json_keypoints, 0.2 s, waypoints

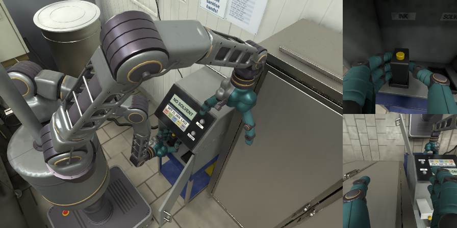R 628 -433 1298, -1 0 -100, -1 100 0, 202, tips 0 -119 232, 37 116 235, 0 116 235, -37 116 235. L 663 -52 694, 93 11 -34, 11 -99 -1, 44, tips 0 40 231, 37 -32 235, 0 -33 234, -37 -34 234. Camera 29 -739 2083, 43 48 -77, 77 -64 3
{"right": {"points": [629.0, -432.6, 1417.9, 629.7, -543.5, 1297.9, 627.1, -321.8, 1297.9], "thumb": [0.0, -118.6, 232.1], "index": [36.8, 115.7, 234.8], "middle": [0.0, 115.7, 234.8], "ring": [-36.8, 115.7, 234.8]}, "left": {"points": [551.2, -64.5, 735.2, 666.9, -83.6, 694.1, 659.7, -19.6, 694.5], "thumb": [0.0, 39.9, 231.4], "index": [36.8, -31.8, 234.5], "middle": [0.0, -32.8, 234.3], "ring": [-36.8, -33.7, 234.4]}}

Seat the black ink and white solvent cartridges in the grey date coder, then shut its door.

{"right": {"points": [633.8, -417.5, 1420.7, 638.5, -523.9, 1303.6, 623.4, -318.2, 1298.0], "thumb": [0.0, -107.6, 232.1], "index": [36.9, 104.7, 234.8], "middle": [0.0, 104.7, 234.8], "ring": [-36.9, 104.7, 234.8]}, "left": {"points": [551.6, -63.7, 737.3, 667.3, -82.3, 696.3, 660.2, -19.5, 696.7], "thumb": [0.0, 40.9, 231.4], "index": [36.9, -32.8, 234.5], "middle": [0.0, -33.8, 234.3], "ring": [-36.9, -34.7, 234.4]}}
